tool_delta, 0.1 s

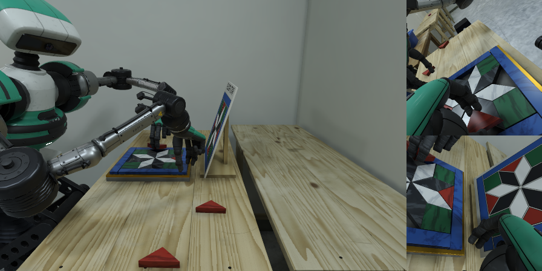R -51 291 718, 0 100 0, 43 0 90, 42, tips 15 18 124, 23 75 125, 6 75 125, -10 40 66, -21 39 60. L -176 296 932, -8 99 -9, -2 9 100, 26, tips 16 -27 124, 24 -68 125, 7 -68 125, -10 -43 56, -22 -42 51. Base. Camera 1155, 0 27 96, 100 0 0

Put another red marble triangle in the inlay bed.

R502502500t500500500i500500500m500500500r500500500l500500500 L500504500500500500485t501486496i499506498m500508497r500500500l501501501 B500498500
